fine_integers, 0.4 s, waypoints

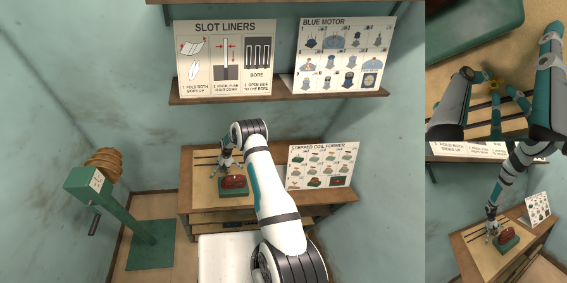R 651 55 827, 0 0 -100, 96 27 0, 37, tips 0 -27 147, 109 -36 132, 16 22 146, -16 21 146, -111 -36 131. Base. Camera 23 182 1805, 67 -5 -74, -7 -100 0
65132,5491,82656,-19025,-24975,13,3730,0,-2689,14658,10927,-3553,13244,1567,2165,14640,-1555,2126,14637,-11108,-3572,13092,0,0,0

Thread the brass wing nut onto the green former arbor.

65081,5452,82519,-19037,-24981,-11,2785,0,-2159,14645,11349,-3675,12820,1267,1767,14638,-1253,1833,14633,-11310,-3673,12890,-23,-8,3
